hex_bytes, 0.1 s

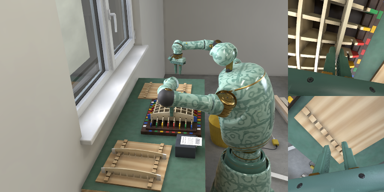R 217 820 1998, 0 100 0, -80 0 60, 25. L 122 896 1498, 1 100 1, -19 1 -98, 5. Base. Camera 1001, -3 45 89, 100 6 0

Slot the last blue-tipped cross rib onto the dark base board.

800800800800800800C62801803845800800800FFF800800800
